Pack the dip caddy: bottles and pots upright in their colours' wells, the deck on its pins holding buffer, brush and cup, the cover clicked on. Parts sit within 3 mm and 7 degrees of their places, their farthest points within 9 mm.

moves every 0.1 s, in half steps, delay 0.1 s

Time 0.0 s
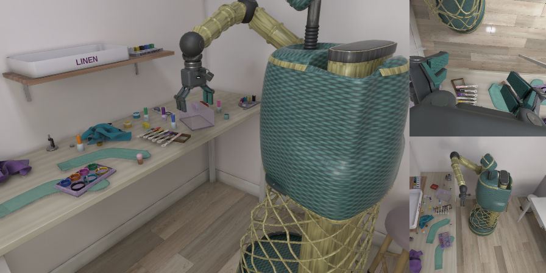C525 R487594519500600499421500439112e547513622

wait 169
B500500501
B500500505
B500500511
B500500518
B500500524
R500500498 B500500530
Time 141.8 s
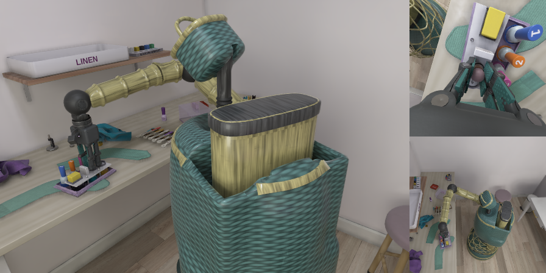C525 R389634489500600500411500546021e483566564

hold
R500500500500500500510
R500500500500500500508
hold
hold
hold
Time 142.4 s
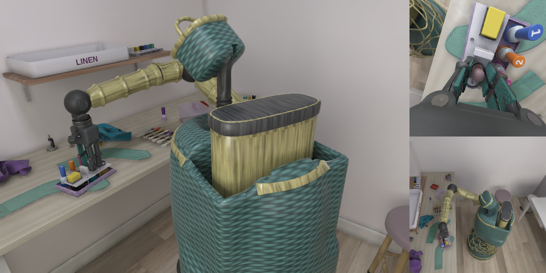C525 R389634489500600500411501546029e483566564

hold
R502478500
R504454502
R511442511
R521444523500500500521
R540458542
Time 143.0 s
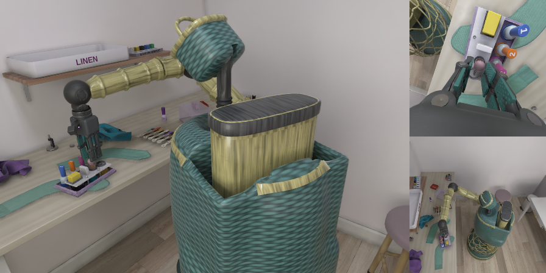C525 R391624491500600500411500546029e486562564

R559474559e569500546
R568484571
R570490574
R572492574500502498500
R572494576
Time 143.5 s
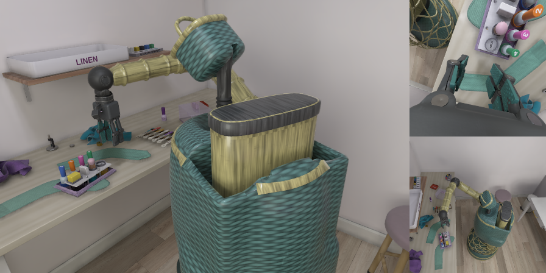C525 R410618511500600500412500547050e510562578

R572494576
R572494574
R572496574e592520535
R572498576e592522531
R572498576e595520525
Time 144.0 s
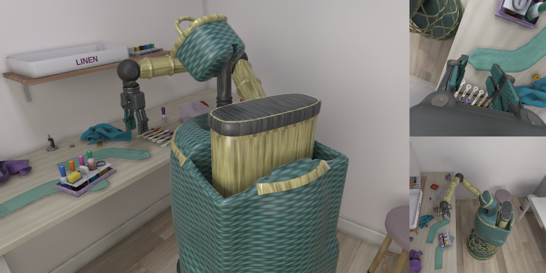C525 R430617532500600499412500547050e536566588

R572496574e595520521
R572496574e593522517
R570498576500502500500e593524513
R572500576e593522507
R572500574e590522503
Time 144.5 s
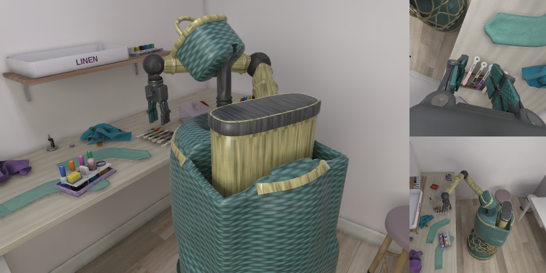C525 R450616553499600499412500548050e563572592

R572500574e584524500
R572500574502502498500e584526498
R570500576
R570502576
R572502574
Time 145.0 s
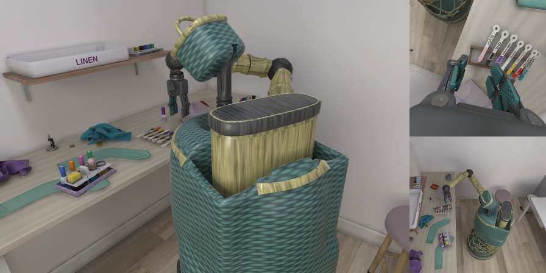C525 R468617572500600500413500548050e583578592

R572502574e573530488
R570502574
R570504574
R570504574
R570506574500502498500
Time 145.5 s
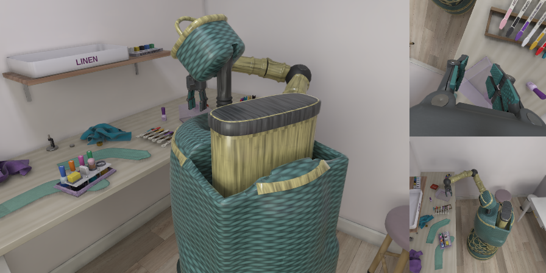C525 R488618593500600500413500548050e604586588

R570508574e553528483
R572508574
R572508574502500500500
R570510572
R566522571
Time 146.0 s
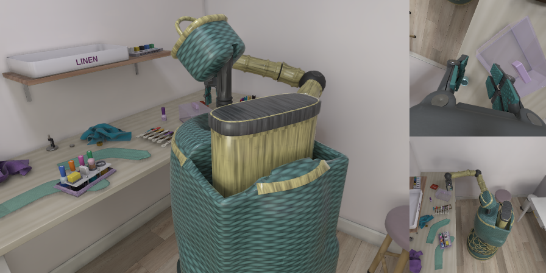C525 R510620616500600499413500549050e621593581

R562538567502502500500
R553554557e529534488
R540562544
R526554529
R515536515
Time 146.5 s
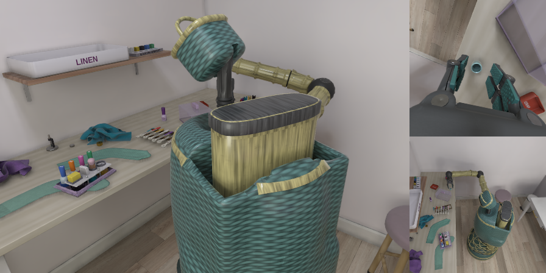C525 R523634630500600499413500550050e629601578

R504516506
hold
hold
hold
hold
R498518500
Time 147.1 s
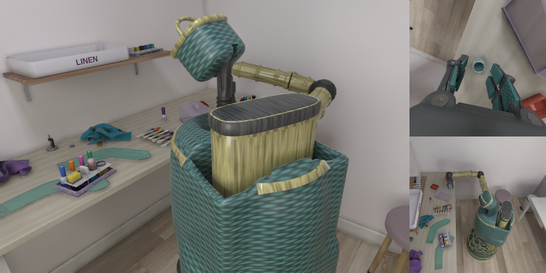C525 R524637631500600500413500550050e630601577

R496536500
R496536500
R498524498500500500473
R498512498
R498506498
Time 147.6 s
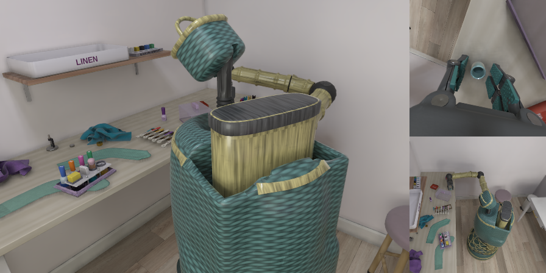C525 R524644631500600500413500550034e630603577

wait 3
R500500500500500500497
hold
hold
R496484494
R489464489
R477440477
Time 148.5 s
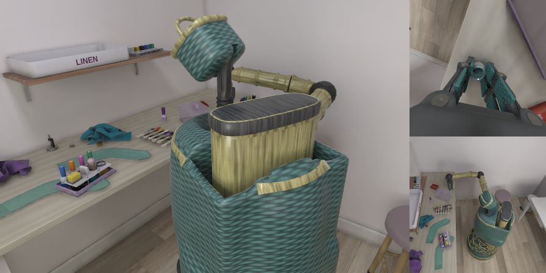C525 R523643631500600500413500550025e630603578

R466424466e473476513
R458416456
R451420448
R441432439
R432450431e458446510
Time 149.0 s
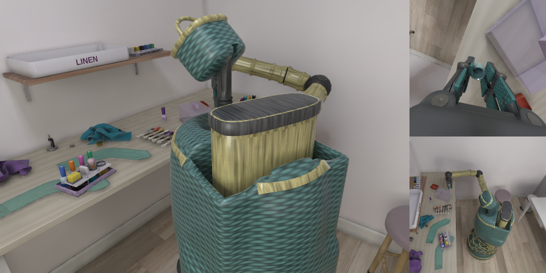C525 R512622619500600500413500550025e621593581

R428470426498502498500e456446510
R424480422e451460515
R422490422e447472519
R424492422500502502500e445474517
R424494420e441474517
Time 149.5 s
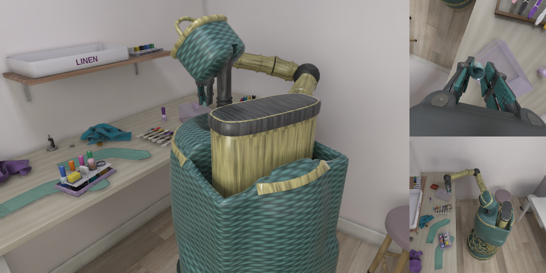C525 R494615601501600500414501551025e610583584

R422494420e433474518
R422496422
R424496422
R424496422
R422496422
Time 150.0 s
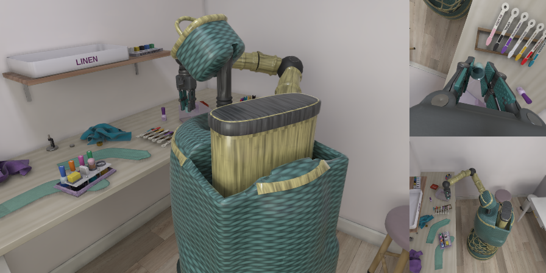C525 R473614579501600500414500552025e591575588

R422498422498502500500e414474507
R424498422e410478505
R424500422e410476501
R424500420e408474497
R422500420e405474491
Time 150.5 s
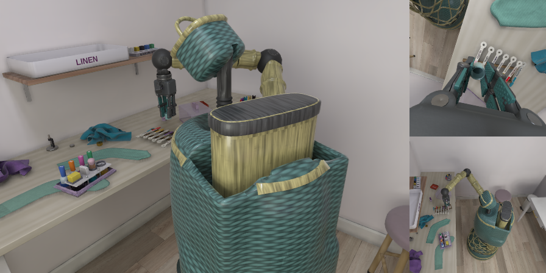C525 R452613557501600500415501552025e567567590

R422502422500502502500e405476487
R424502422
R424502422
R424504422
R424506422
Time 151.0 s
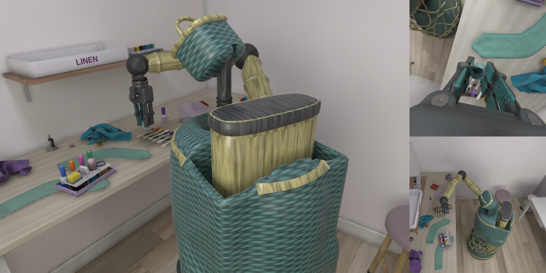C525 R429614533501600500415501553025e535558584

R424506422500502500500
R422506422e402492465
R422506422
R424508424
R428512426
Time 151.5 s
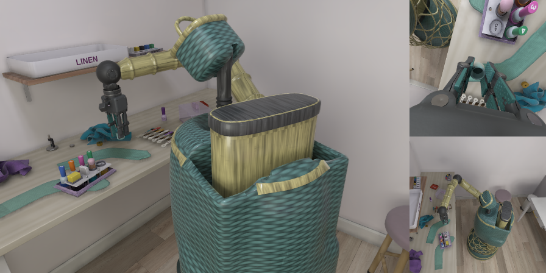C525 R408616511502600500416501554025e507555572

R434518433
R453522452
R472522471498502502500
R487512489
R496504498500500502500
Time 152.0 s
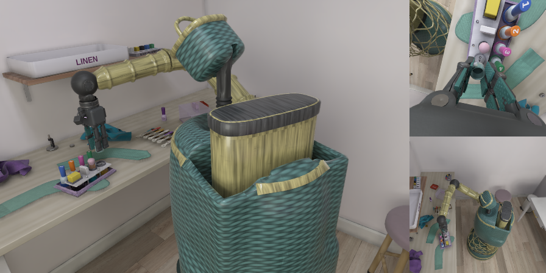C525 R395621498502600500416501554025e494555565

hold
hold
hold
hold
R498514500
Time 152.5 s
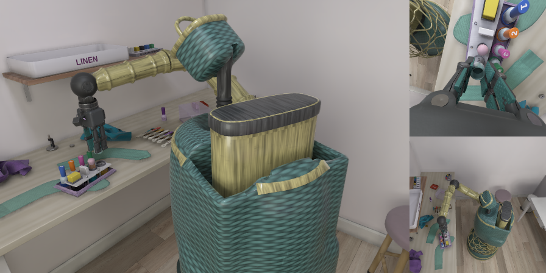C525 R395621497501600500416501554025e494556565

R498530500
R498542502
R500544502
R500534500
R500522498
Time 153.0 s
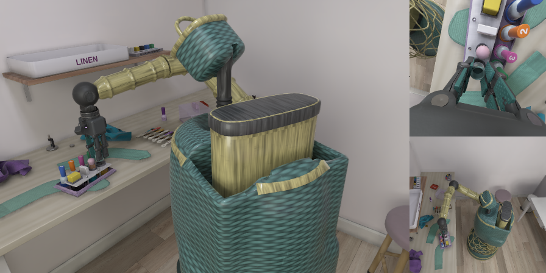C525 R394630498501600500416501554025e492559566

R500516500
R500514500
R500508500
hold
hold
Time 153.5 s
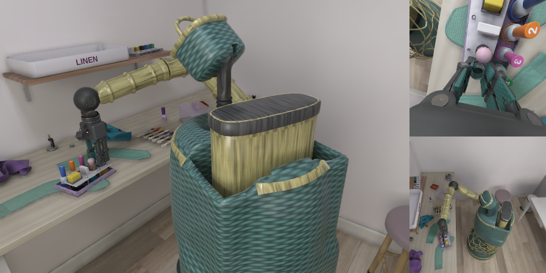C525 R394634498501600500416501554025e491561567

R500500500500500500509
hold
hold
hold
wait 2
R502476500
